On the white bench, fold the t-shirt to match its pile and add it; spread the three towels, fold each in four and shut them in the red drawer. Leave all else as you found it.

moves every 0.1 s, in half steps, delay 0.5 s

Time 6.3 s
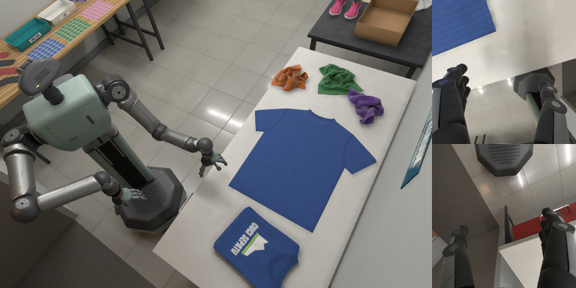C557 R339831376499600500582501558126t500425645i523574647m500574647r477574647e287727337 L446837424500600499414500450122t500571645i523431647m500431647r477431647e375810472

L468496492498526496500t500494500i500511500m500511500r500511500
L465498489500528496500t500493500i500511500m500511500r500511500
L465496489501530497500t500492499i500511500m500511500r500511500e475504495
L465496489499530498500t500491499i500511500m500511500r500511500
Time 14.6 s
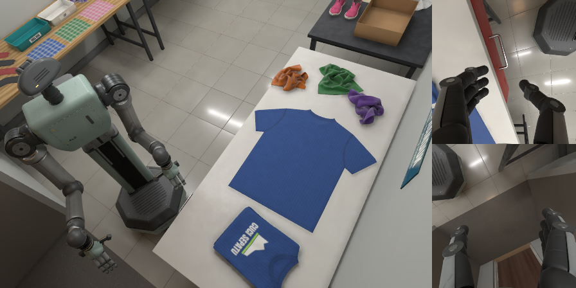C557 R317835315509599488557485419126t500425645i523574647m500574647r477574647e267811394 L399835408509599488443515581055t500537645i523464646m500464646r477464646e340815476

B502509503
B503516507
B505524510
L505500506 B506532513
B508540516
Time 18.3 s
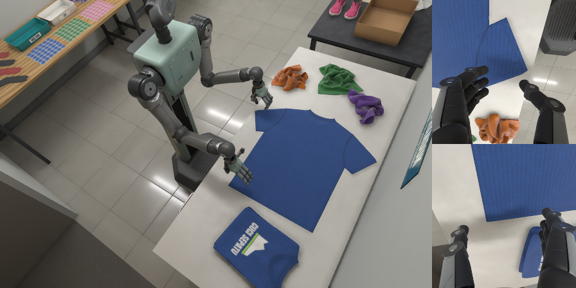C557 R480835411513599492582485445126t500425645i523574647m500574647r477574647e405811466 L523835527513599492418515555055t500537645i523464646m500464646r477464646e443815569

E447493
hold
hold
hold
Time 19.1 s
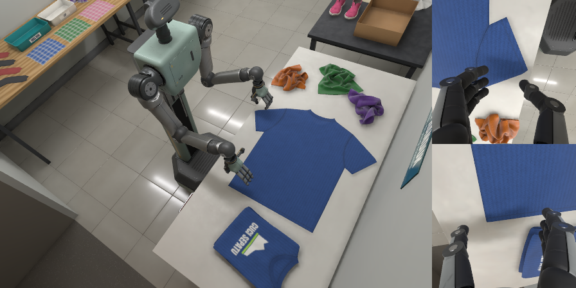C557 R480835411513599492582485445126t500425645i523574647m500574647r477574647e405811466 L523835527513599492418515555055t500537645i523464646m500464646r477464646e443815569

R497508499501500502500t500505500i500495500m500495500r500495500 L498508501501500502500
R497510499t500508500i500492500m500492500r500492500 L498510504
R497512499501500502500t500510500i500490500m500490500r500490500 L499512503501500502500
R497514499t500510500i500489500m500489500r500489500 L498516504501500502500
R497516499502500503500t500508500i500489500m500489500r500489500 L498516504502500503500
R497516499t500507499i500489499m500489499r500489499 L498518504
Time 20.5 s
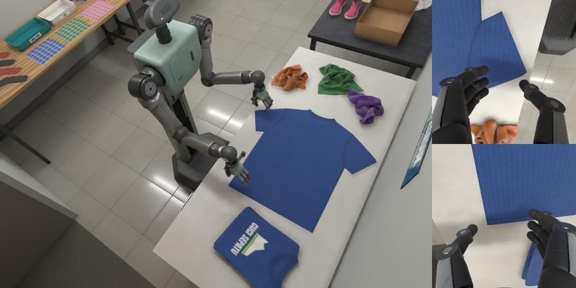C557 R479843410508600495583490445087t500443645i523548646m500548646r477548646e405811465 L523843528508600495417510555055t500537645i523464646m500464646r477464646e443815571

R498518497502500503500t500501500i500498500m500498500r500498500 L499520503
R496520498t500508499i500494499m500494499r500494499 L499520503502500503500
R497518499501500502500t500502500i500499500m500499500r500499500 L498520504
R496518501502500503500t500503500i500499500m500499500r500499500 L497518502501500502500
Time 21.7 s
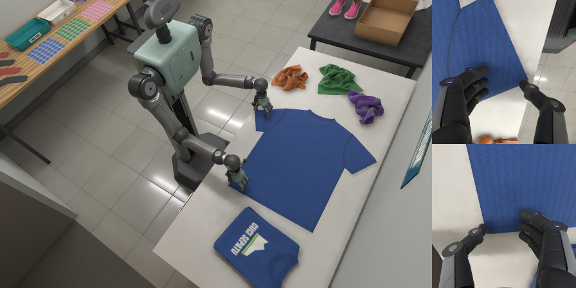C557 R478857409501600500583499444056t500462645i523535647m500535647r477535647e405810463 L523857529501600499418501557055t500537645i523464646m500464646r477464646e444816572

hold
L498500501
R498502501 L498502501
R500504500 L498504501
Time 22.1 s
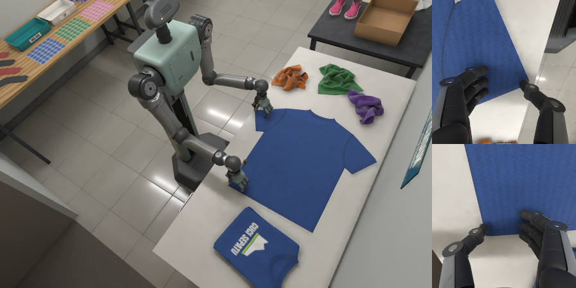C557 R478859409501600500583500444055t500463645i523536647m500536647r477536647e405810463 L523859530500600500417500556055t500537645i523464646m500464646r477464646e445816572

R498504501 L498504501
R498504501 L498504501
R498504501
R498504501 L498502501
R498504501 L498504501
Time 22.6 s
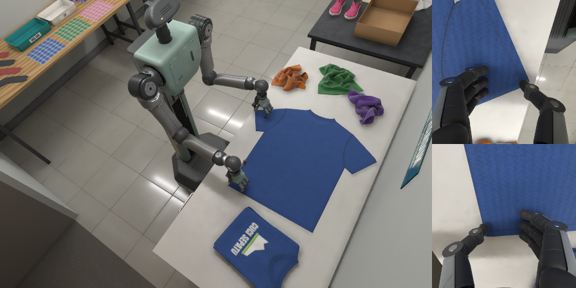C557 R478859409501600500583499444055t500463645i523536647m500536647r477536647e405810463 L523859530500600500417500556055t500537645i523464646m500464646r477464646e445816573

R498504501 L498504501
R498504501 L498504501
R498504501501500502500 L498504501
Rr500501500 L498504501
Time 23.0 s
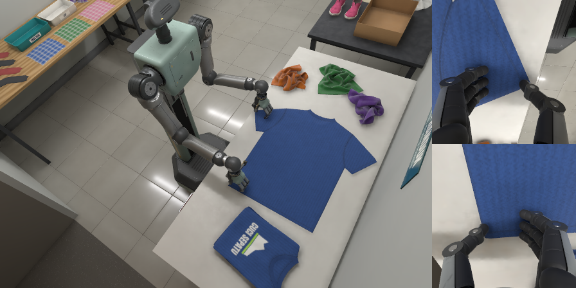C557 R478861409501600500583499444055t500463645i523536647m500536647r477535647e405810463 L523860530500600500417500556055t500537645i523464646m500464646r477464646e444816573

hold
Rm500501500
Ri500501499
hold
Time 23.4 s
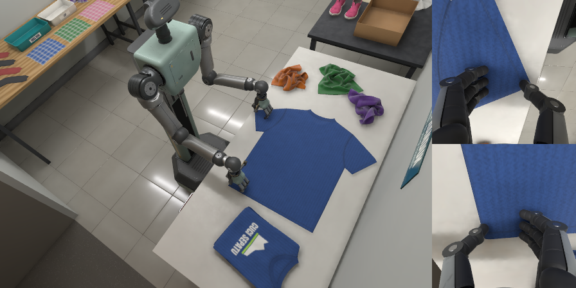C557 R478861409500600500583499444055t500463645i523535647m500535647r477535647e405810463 L523861530500600500417500556055t500537645i523464646m500464646r477464646e444816573

hold
Rt500501500i500499500m500499500r500499500 Lt500499500i500501500m500501500r500501500
R500504500t500505500i500496501m500495500r500495500 L500504500t500495500i500505500m500505500r500505500
R502504499 L502504499
R502504499t500505500i500496500m500495500 L502504499t500495500
R502506499t500505500i500495500m500495500r500495500 L502504499t500495500i500505500m500505500r500504500
Rt500505500i500495500m500495500 L502504499t500495500r500504500
R500504500t500505500m500495500r500496500 L502504499t500495500i500504500m500504500r500504500
R502504499t500505500i500495500m500495500r500496500 L502504499t500495500i500504500m500504500r500504500
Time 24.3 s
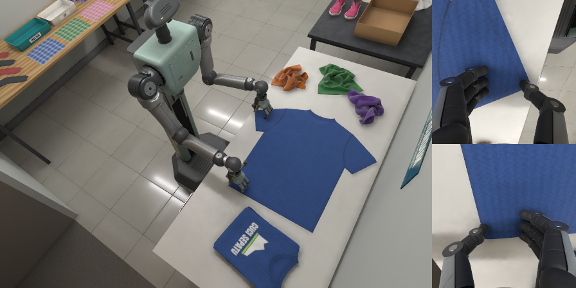C557 R478861408501600500583499444050t500465645i523533647m500533647r477533646e406810462 L523861529500600500417501556050t500535645i523467646m500467646r477467646e445816573

R502506499t500505500i500495500m500495500r500496500 L502504499t500495500i500504500m500504500r500504500
R502506499t500505500i500495500m500495500r500496501 L502504499t500495500i500504500m500504500r500504500
Rt500505500i500496500m500496500r500497501 L502504499t500495500i500504500m500504500r500504500
R500504500t500505500i500496500m500496500r500496501 L503504498t500495500i500504500m500504500r500504500
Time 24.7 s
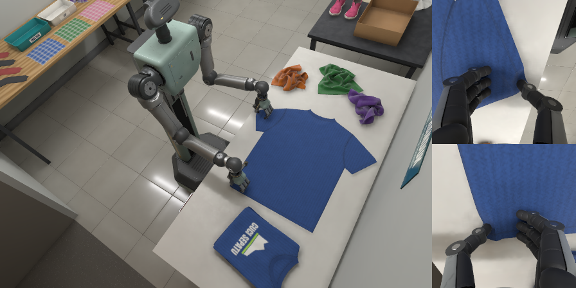C557 R479861408501600500583499444040t500470645i523528646m500528646r477529646e406810462 L524861529500600500417500556042t500530645i523471646m500471646r477471646e446816573

R500506500t500505500i500496500m500496500r500496500 L503504498t500495500i500504500m500504500r500504500
R502506499t500505500i500496500m500496500r500496500 L502504499t500495500i500504500m500504500r500504500
R502506499t500505500i500496500m500496500r500496500 L502504499t500495500i500504501m500504501r500504501
R500504500t500505500i500496500m500496500r500496500 L502504499t500495500
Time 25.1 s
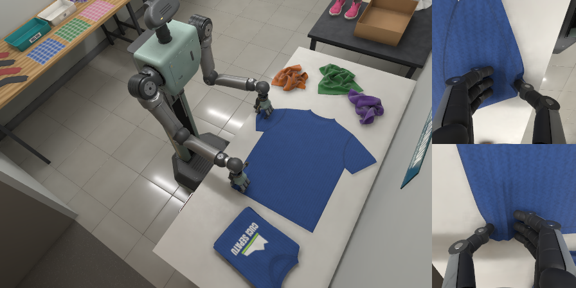C557 R480861407501600500583499444030t500475645i523523646m500523646r477524646e407809461 L525861528500600500417500556033t500526645i523475646m500475646r477475646e447816572

R500504500t500505500i500496501m500496501r500496501 L502504499t500496500i500504500m500504500r500504500
R502506499t500505500i500496501m500496501 L502504499t500495500i500505500m500505500r500505500
R502506499t500505500i500496500m500496500r500496501 L502504499i500505500m500505500
R500506500t500505500i500495500m500495500r500496500 L503504498t500496500i500505500r500504500
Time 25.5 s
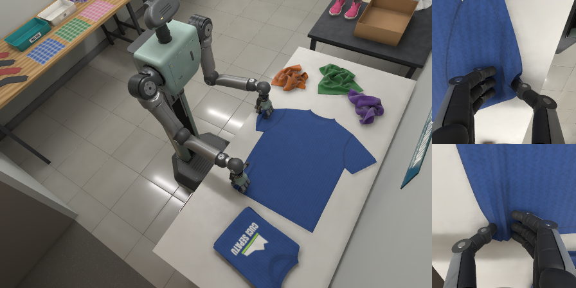C557 R481861407501600500583499444022t500480645i523520646m500519646r477520646e408809460 L526861528500600500417500557025t500521645i523479646m500479646r477478646e448816572

R500506500t500505500i500495500m500495500r500496500 Lt500496500i500505500m500505500r500504500
Rt500505500i500495500r500496500 L500504500t500496500i500505500m500504500r500504500
Rt500505500i500495500m500495500r500496501 Lt500496500i500504500m500504500r500504500
R497504502t500506500i500495500m500495500 Lt500496500i500505500m500504500r500504500
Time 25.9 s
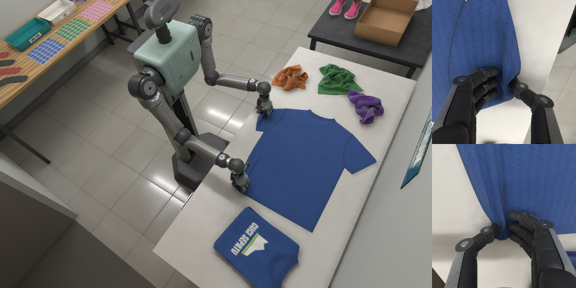C557 R482861406500600500583499444011t500485645i523514647m500514647r477515646e409808460 L527861527500600500417500557014t500516645i523484646m500484646r477484646e449815571

Rt500506499i500495500m500495500r500496500 Lt500496500i500505500m500504500r500504500
Rt500502499i500495500m500499500r500495500 Lt500496500m500504500r500504500
Ri500494500m500499499r500495500 L498506501t500495500i500505500m500505500r500504500
Ri500494500r500495500 Lt500497500i500505500m500505500r500504500
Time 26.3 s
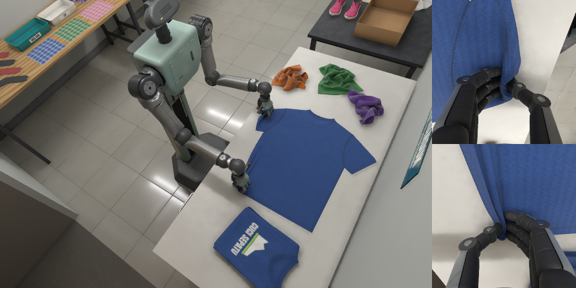C557 R482861406500600500583500444004t500489645i523509647m500511647r477510646e410808459 L527861527500600500417500556006t500512645i523489646m500489646r477488646e449815571

Rt500502499r500495500 L498504501t500500499i500505500m500501500r500504500
Rt500505498i500497499m500497499r500498499 Lt500500499i500506500r500505500
Rt500515493i500493496m500492497r500494497 Lr500505500
Rt500523488i500489494m500488495r500490495 Lr500505500
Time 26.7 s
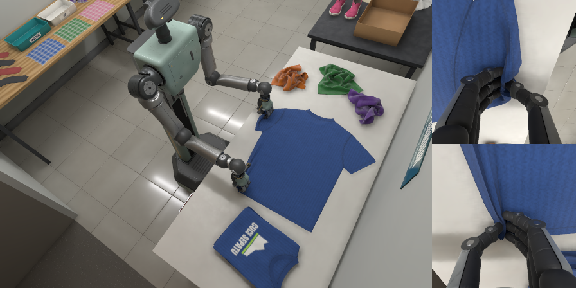C557 R482861406500600500583500444003t500489646i523505647m500510647r477506647e410808459 L527861527500600500417500556002t500510645i523493647m500491647r477492646e449815571

Rt500526485i500487493m500486494r500489494 Lt500491496i500504498m500505498r500503498
Lt500482491i500508495m500510496r500507496
Rt500524486 Lt500475486i500512493m500514494r500510494
Ri500491495r500497499
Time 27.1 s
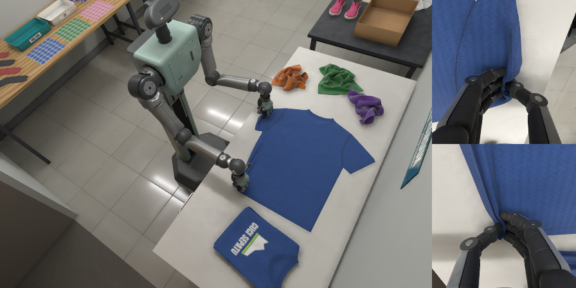C557 R483861405500600500583500444004t500489646i523502647m500510647r477504647e410808459 L528861527500600500417500556002t500511645i523498647m500491647r477496647e450815571

Li500507496r500505497
L498504501
Lt500479488
hold
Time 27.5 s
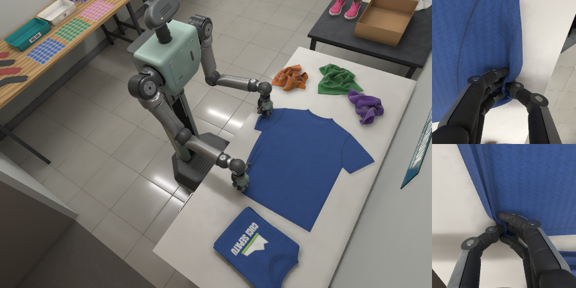C557 R482861406500600500583500444001t500492645i523499645m500511647r477494641e410808459 L527861527500600500417500556000t500508644i523504644m500491647r477502644e449815571

hold
R497502502 L498502501
R493496504 L493496504
R488488508 L488488508
R485482510 L485482510m500517493
R482482512 L482480512m500518493
R478488514 L481488515
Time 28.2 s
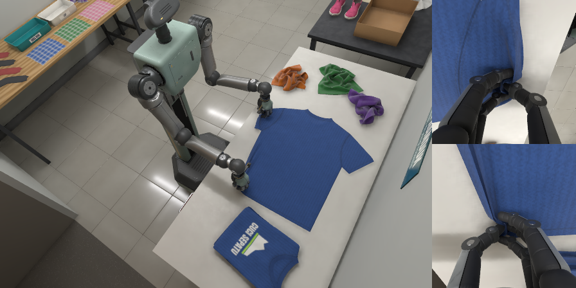C557 R482861406500600500583500444001t500493645i523499645m500512647r477493641e410808459 L527861527500600500417500556000t500507644i523507642m500489647r477507641e449815571

R477494515 L479494516
R475498517 L475498517
R475498517t500520488m500482493 L472500519
R470498520 L473498520
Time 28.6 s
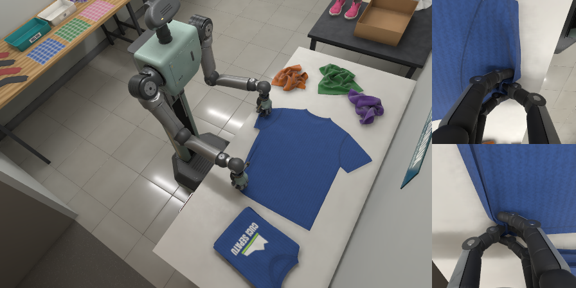C557 R480858408500600500583500444001t500494644i523498644m500513647r477493641e407809461 L525858528500600500417500556000t500505643i523507642m500488648r477507641e446816571

R468496521498502501500 L471498522
R467498522 L467498522
R466498520500500500500 L467498522
R465498523 L463498524r500501500
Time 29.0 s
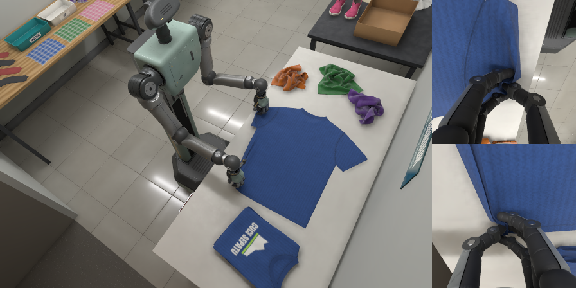C557 R475858411500600500583500444001t500495644i523498644m500513648r477493641e403811465 L520857531500600500417500556000t500505643i523507642m500487648r477507641e441816574

R465498523 L463498524
R463500524 L463498524
R462500525 L464500526i500504498
R463498524 L464500526
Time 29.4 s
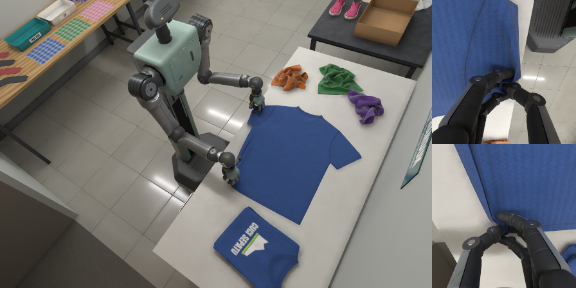C557 R468857416500600500582500443001t500495644i523498644m500513648r477493641e397814470 L513857536500600500417500556000t500505643i523507642m500487648r477507641e434815578

R465498523 L464498526
R465500523 L465498523
R467500522 L467500522
R468498521 L468500521
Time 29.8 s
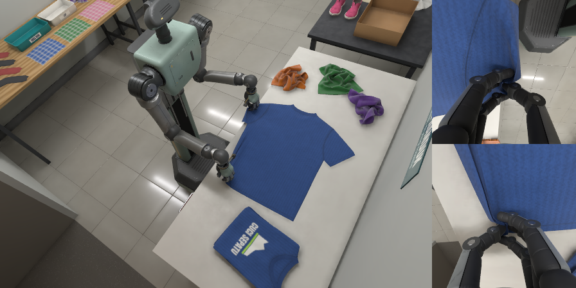C557 R461857420500600500582500443001t500495644i523498644m500513648r477493641e390815475 L506857541500600500417500556000t500505643i523507642m500487648r477507641e426813582

R471498522 L473498520
R474500519 L474500519
R478500514 L478500514
L487500509
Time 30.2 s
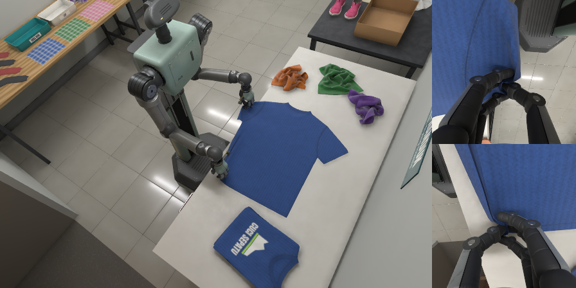C557 R454857425500600500582500443001t500495644i523497644m500513648r477493641e383816481 L499857546500600500418500557000t500504643i523507643m500487648r477507641e417811586

R495498503 L495498503
R498498501 Lm500519492
hold
hold
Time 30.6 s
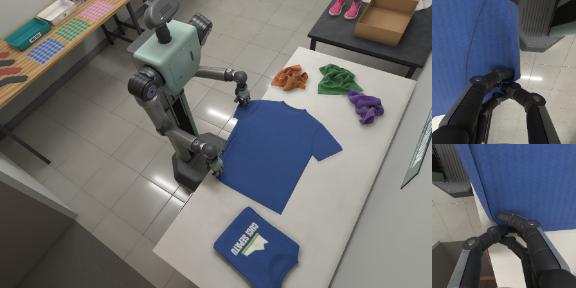C557 R448857429500600500582500443001t500495644i523497644m500513648r477493641e378816485 L493857550500600500417500557000t500504643i523507643m500487648r477507641e411808588

hold
hold
R500496500 L501490502499500498500
R500494500 L503482501
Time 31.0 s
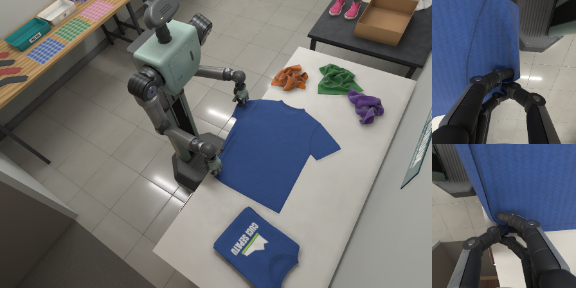C557 R447857430500600500583500443001t500495644i523497644m500514648r477493641e378816485 L492857550500600500418500557000t500504643i523507643m500487648r477507641e411808589

R500494500 L503478498498498497500
R500492500 L505478497
R502492499 L505478497498500497500
R502492499 L508478494
R502492499 L513476494498500497500
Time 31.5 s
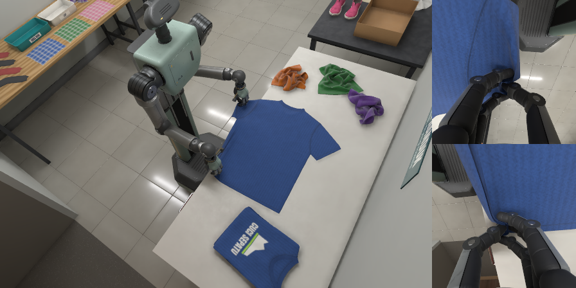C557 R447856430500600500582500443001t500495644i523497644m500514648r477493641e378816485 L493855550501600500417501556000t500504643i523507643m500487648r477507641e411808588

R503492498 L518476491497500495500
R505492497 L520476487
R505494497 L523478485498500497500
R505494497501500502500 L528478481498500497500e527512472
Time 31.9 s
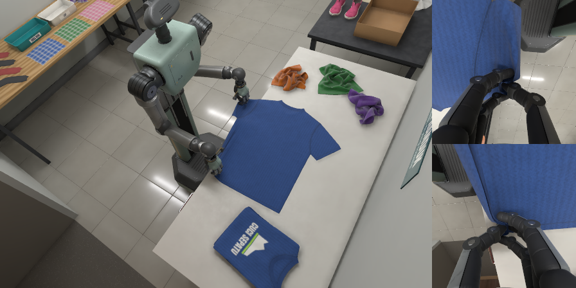C557 R448855429500600500582500443001t500495644i523497644m500514648r477493641e379816485 L494851549503600498417504556000t500504643i523507642m500487648r477507641e411809587

R507494496 L530480480498500497500e531512470
R507492493 L535480477t500482489e540514474
R507494493501498502500 L537482476e548514478
R510494493 L540484474m500520492e552512477
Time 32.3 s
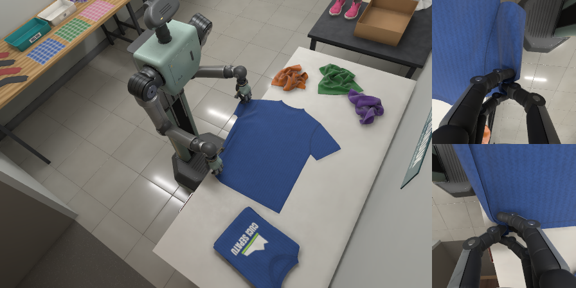C557 R449854429500600500582500443001t500495644i523497644m500514648r477493641e380816483 L499846546506600496417507556000t500504643i523508642m500487648r477507641e416810584

R513494494501500502500 L543486471499500498500e554510476
R512496492 L547490469
R512498492501500502500 L547492469i500502499
R512498492 L548492468499500498500
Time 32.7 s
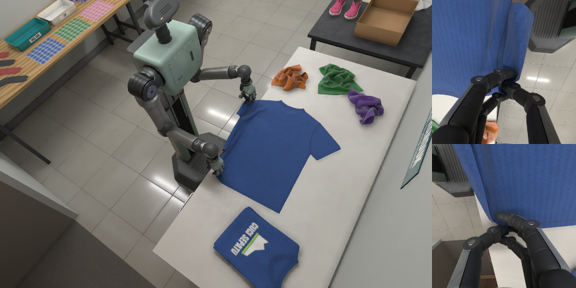C557 R451853427498600501583502444000t500495644i523497644m500514648r477493641e383816481 L507841540507600495417509556000t500503643i523509641m500487648r477507641e424813578

R512498492501500502500 L550494467
R512498492502500503500 L552498466500500500500r500501500
R512500492502500503500 L550502467502500503500
R512500492502500503500 L551506469503500505500
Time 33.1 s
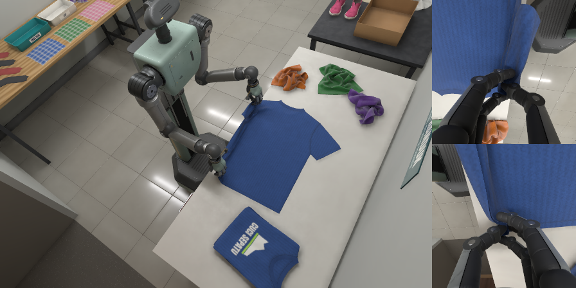C557 R454852425497600502583503444000t500496644i523496644m500514648r477493641e386816479 L517840534508600495417509556000t500503643i523509641m500486648r477508641e436815573

R512502492502500503500 L548508468503502505500
R512502492503500505500 L545508470503502505500t500482489
R512502492503500505500 L545510470502500503500
R510504493502500503500 L543514474502500503500
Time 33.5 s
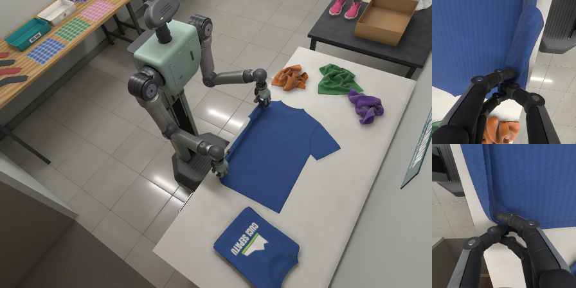C557 R457852423495600503582506444000t500496643i523496644m500514648r477493641e390815476 L530840526506600496417507555000t500503643i523510641m500486648r477508641e449815567

R508504494502500503500 L538516475503500505500
R507504496503500505500 L535518477503500505500
R508504494 L532518479506500506500
R506506494502500503500 L531520482507500507500
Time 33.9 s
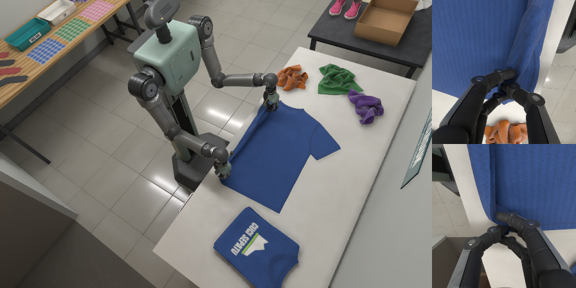C557 R460853421491599506582510444000t500496643i523496644m500514648r477493641e394814472 L540842519502600498417503556000t500502643i523510641m500486649r477508641e462812562

R504506495503498505500 L528520484506500508500
R505504497503498505500 L522520486504500507500
R503506498502500503500 L518522488504500507500
R502506499504500502500 L513522491506500508500
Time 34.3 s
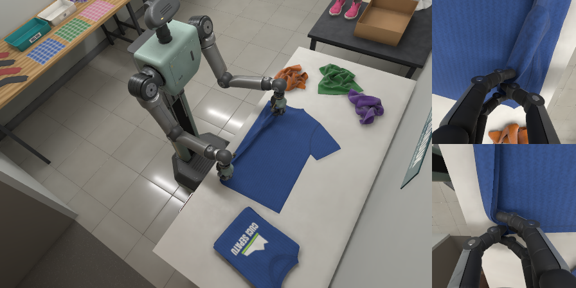C557 R462855420488599507582514444000t500496643i523496644m500514648r477493641e397813470 L548846514497600502417496556000t500502642i523510641m500486649r477508641e472809558

R502504499504500502500 L511520495504500507500
R502504499502500503500 L509520496504500507500
R500504500502500503500 L507520496504500507500
R500504500502500503500 L505518497504500507500
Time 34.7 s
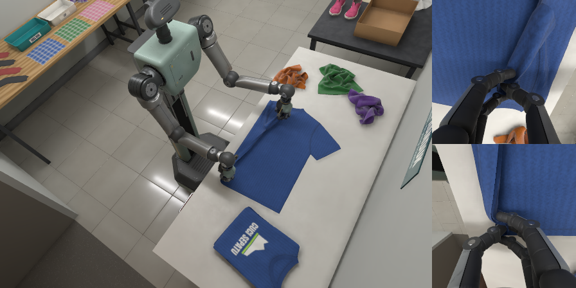C557 R463856419485598510581518445000t500496643i523496644m500514648r477493641e399813467 L553852510491599506418489556000t500502642i523510641m500486649r477508641e480805554

R500504500502500503500 L502516499503500505500
R500502500 L500510500502500503500
R498500501
Lm500522491
